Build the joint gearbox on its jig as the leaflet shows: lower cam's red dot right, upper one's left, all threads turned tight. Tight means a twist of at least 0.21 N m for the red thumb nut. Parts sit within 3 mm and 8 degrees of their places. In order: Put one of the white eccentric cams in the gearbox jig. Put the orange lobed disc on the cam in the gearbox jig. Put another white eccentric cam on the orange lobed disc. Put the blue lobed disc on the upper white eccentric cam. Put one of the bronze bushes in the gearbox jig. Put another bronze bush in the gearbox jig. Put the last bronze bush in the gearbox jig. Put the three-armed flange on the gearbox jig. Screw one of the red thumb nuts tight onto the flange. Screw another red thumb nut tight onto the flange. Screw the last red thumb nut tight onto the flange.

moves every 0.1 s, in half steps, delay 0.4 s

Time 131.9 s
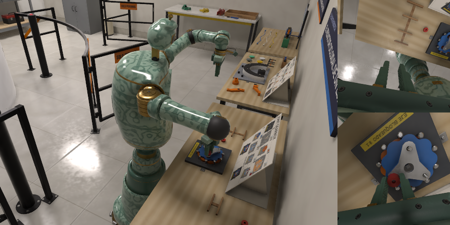C533 R559728506499600500586500551026e548641441 L577659604500600500464500407022e539619663

R498498499501614503500
R498500499500614500500
R499500497500614500500
R499500497501614503500
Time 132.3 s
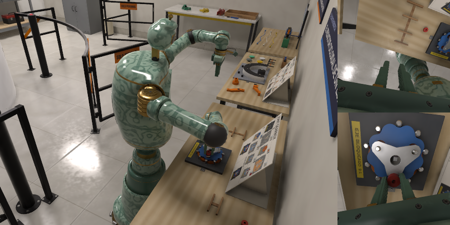C533 R559728506500600500594500467026e546647439 L577659604500600500464500407022e539619663

R499500497501612503500
R499500497502612501500
R499500497500614500500
R499500497500614500500
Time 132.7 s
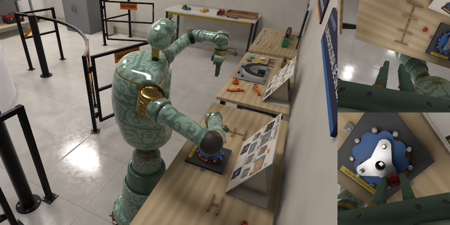C533 R559728506500600500535500406026e543655437 L577659604500600500464500407022e539619663

R499500497502614501500
R499500497502612501500
R499500497501612503500e487528502
R499500497499614502500
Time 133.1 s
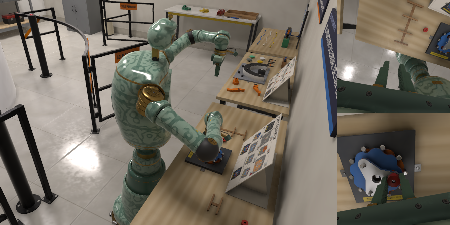C533 R559728506500600500451500413026e540662437 L577659604500600500464500407022e539619663

R499500497500614500500
R499500497500606500500
R499500497499564502500
R499500497499520502500
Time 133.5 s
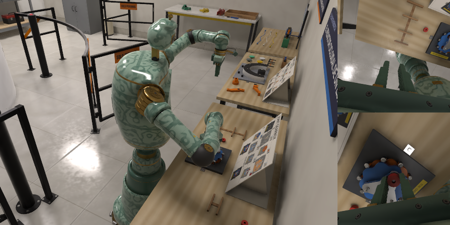C533 R559728506500600501402500482026e537669437 L577659604500600500464500407022e539619663

hold
R499500497500500500500
hold
hold
